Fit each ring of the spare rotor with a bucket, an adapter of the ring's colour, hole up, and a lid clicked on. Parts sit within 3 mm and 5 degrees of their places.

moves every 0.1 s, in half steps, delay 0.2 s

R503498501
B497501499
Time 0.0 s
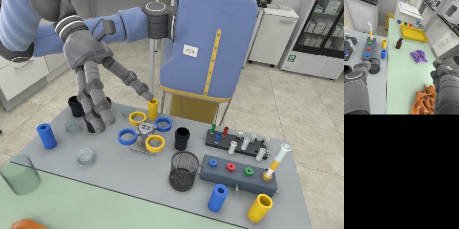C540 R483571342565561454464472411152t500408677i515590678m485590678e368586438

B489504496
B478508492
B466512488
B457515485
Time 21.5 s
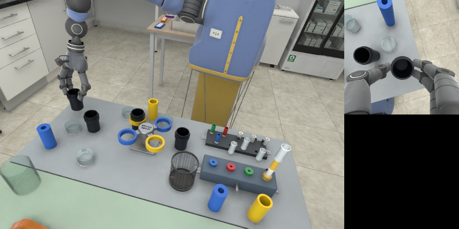C540 R409634436486596477415500553051t500463676i515536678m485537678e402531560

R578454442501492502500e526462435
R583472438500492500500e526472429
R585482438500490500500e527478427
R586492440500490500500e529484424
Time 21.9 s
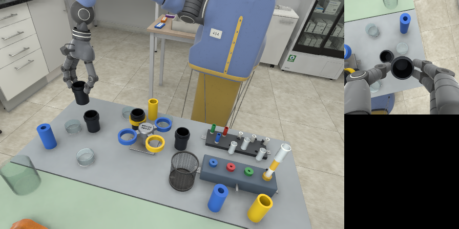C540 R423618426487596477412499548051t500463676i515536678m485537678e408522550

R586500440500492500500e529488426
R587500437499492498500e531490423
R587502437499490498500e533494423
R586502440500490500500e535496424
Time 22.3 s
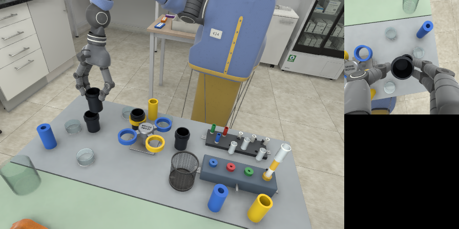C540 R440616413488596476409499543051t500463676i515536678m485537678e415516533

R586502440498490501500e538498425
R586500440498492501500e540498427
R578502447500492500500e538500434
R562506458499494498500e530506447
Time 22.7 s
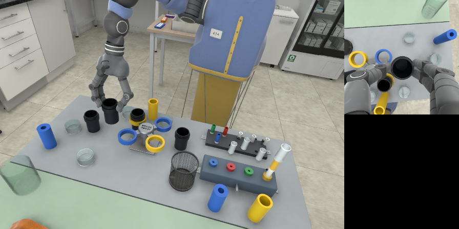C540 R456617401490597476407499537051t500463676i515536678m485537678e423514517

R543508470497496499500
R523508487
R510504497
R504500501500498500500
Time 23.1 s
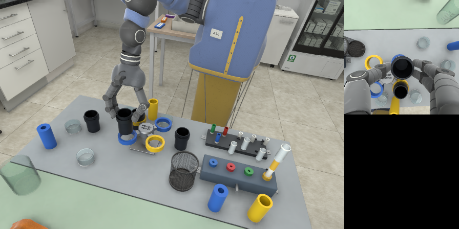C540 R472619390491597476405499532051t500463676i515536678m485537678e431513505

hold
hold
hold
R503500501
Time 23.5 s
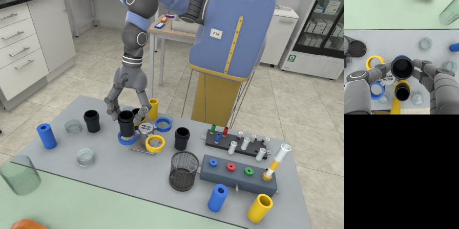C540 R473620389491597475405499531051t500463676i515536678m485537678e431514504

R503504501
R503514501501500502500
R503522501
R503536501
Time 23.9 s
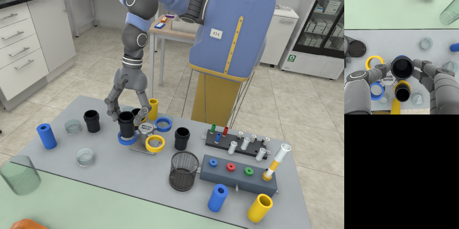C540 R473621389491597475405500531051t500463676i515536678m485537678e431514504

R503548501
R503552503
R503550503
R503538501
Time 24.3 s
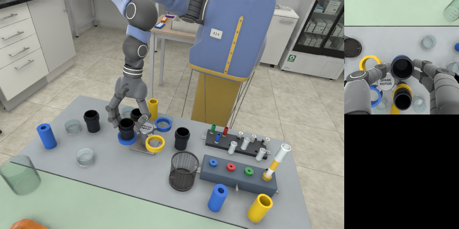C540 R472629389491597476405499531051t500463676i515536678m485537678e430518502

R503526501e498516492
R503510503
R505502503
R504502501
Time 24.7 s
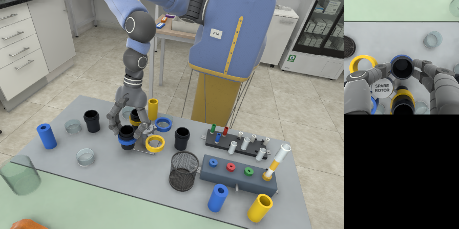C540 R472638389490597476405498531051t500463676i515536678m485537678e429523500

hold
Rt500513497i500488498m500488498
R504500501t500505499i500496499m500496499
Rt500499500i500501500m500501500
R504498501t500498500i500502500m500502500
Rt500497500i500503500m500503500
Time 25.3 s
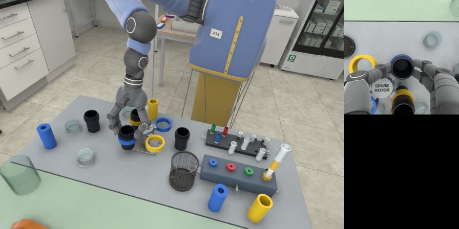C540 R472638389490597476405498531052t500463676i515537678m485537678e430523499

Rt500496500i500504500m500504500
R503492501t500488500i500511500m500513500
R503476501m500514500
R501460502m500508500
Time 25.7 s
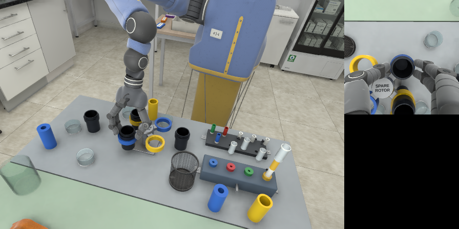C540 R473639389490597476405498531060t500459676i515541678m485541678e430523499

R492442509500504500500m500501500
R478432517500508500500
R456452533500510500500
R431482547500512500500m500499500e465500557
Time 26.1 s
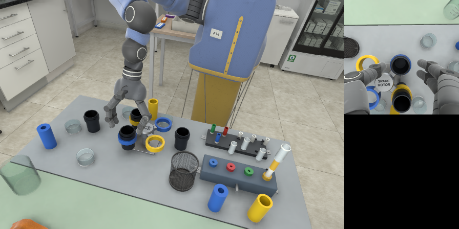C540 R472631390490597476405499532079t500449676i515549678m485551678e429519502

R420502552500514500500e458510561
R420510552500514500500e458518561
R422512553500514500500e460520561
R422512553500514500500
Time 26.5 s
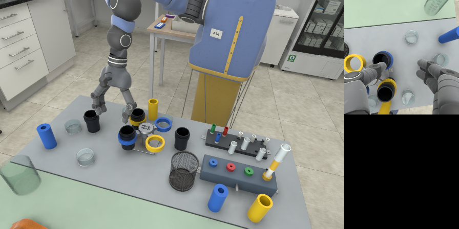C540 R456626400489596476409499541079t500449676i515550678m485550678e423518514

R424510551500514500500
R431512549500512500500
R445512538501510502500
R464514526501506502500
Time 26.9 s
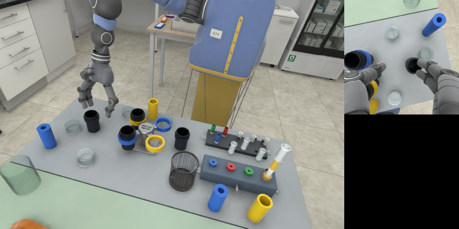C540 R439630410487596477413500550079t500449676i515550678m485550678e415522527

R487510510
R497504505500502500500
R503500501
hold
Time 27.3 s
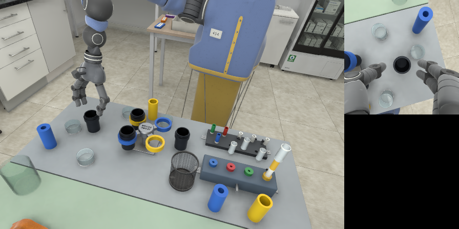C540 R432633414486596478415500553079t500449676i515550678m485550678e411525533

hold
hold
R503514501t500505500i500495500m500495500e500506494
R502532499
R502540499t500505500i500495500m500495500
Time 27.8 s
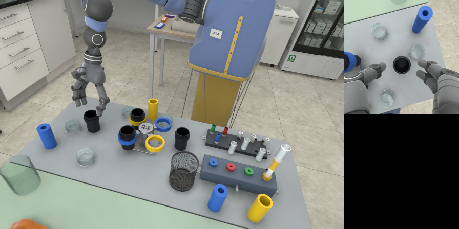C540 R432633415486596478416500554079t500449676i515550678m485550678e411526534

R504540501t500505500i500495500m500495500
R503530503t500505500i500495500m500495500
R503518501t500505500i500495500m500495500
Rt500505500i500494500m500495500
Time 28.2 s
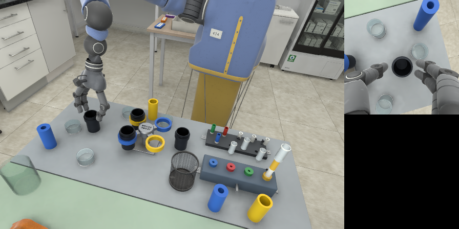C540 R432641414486597478416500554067t500455677i515544678m485545678e410529532

Rt500505500i500494500m500495500
Rt500505500i500494500m500495500
Rt500500501i500499500m500495500
R503498501t500504499i500497499m500498499
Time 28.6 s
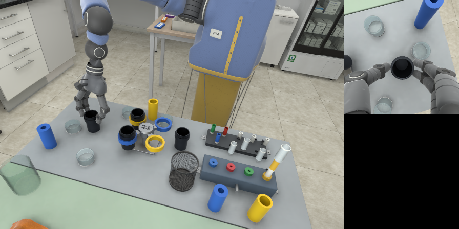C540 R432644414486596478416500554055t500461677i515538679m485539678e410530531

Rt500511497i500492497m500493498
Rt500519495i500487497m500489498
Rt500518495i500486497m500487497
Rt500518495i500485497m500486497
hold
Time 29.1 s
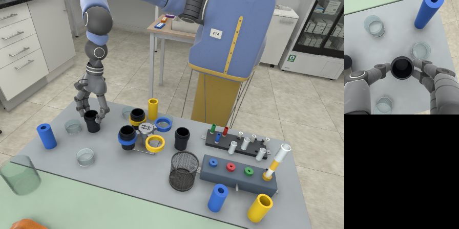C540 R432644414486596478416500554052t500463676i515536678m485537678e410530531

R503492501t500517496
R503476501
R504454501
R513430500e509470508
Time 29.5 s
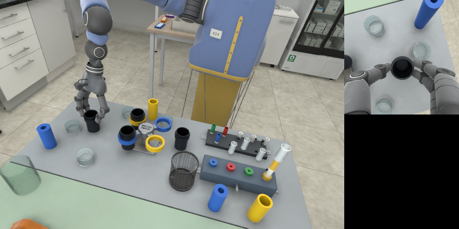C540 R432643414486596478416500554051t500463676i515536678m485537678e410530531

R521408500e514458506
R539402498500496500500e518456498
R558410497501492502500e520458492
R575428493503492501500e524462478
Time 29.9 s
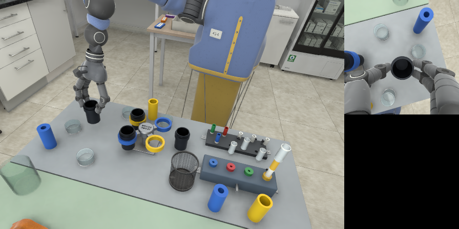C540 R434628414486596477416501554051t500463676i515536678m485537678e411524533

R590442493502492499500e527466471
R600458492502492499500e527470466
R605470493500492500500e528476462
R609480493500492500500e531480457
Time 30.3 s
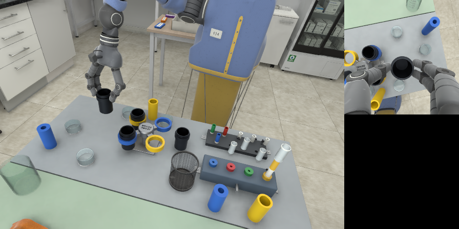C540 R451614413487596477412500548051t500463676i515536678m485537678e417514530

R609484493501492497500e532482454
R608486491501492497500e533484452
R611488493499492498500e535484451
R611492493500490500500e538486448
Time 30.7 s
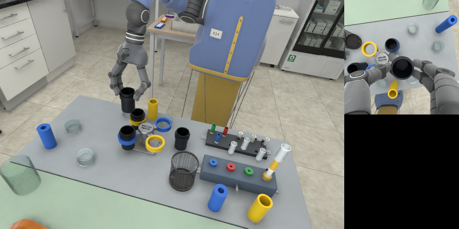C540 R473611411489597477410500543051t500463676i515536678m485537678e424509521

R606498492502490499500e538490446
R596514493501492497500e533502446
R582534495499494498500e526512450
R552544499499494498500
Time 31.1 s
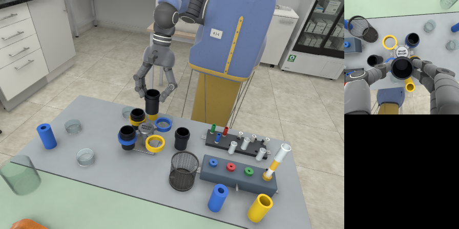C540 R496610410490597476407500537051t500463676i515536678m485537678e433504510

R523540501
R507526502
R503512501
hold
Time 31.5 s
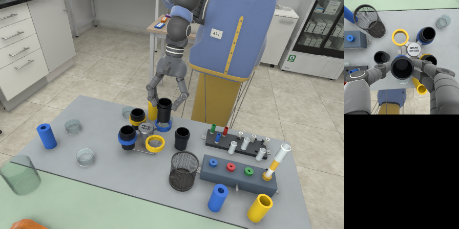C540 R505619409491597476406500534051t500463676i515536678m485537678e437507501

hold
hold
hold
R503500501
R504506501501500502500
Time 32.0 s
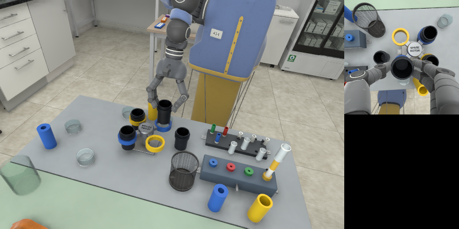C540 R505620409492597476406501534051t500463676i515536678m485537678e437508501

R504514501
R504522501
R503536501
R503548501
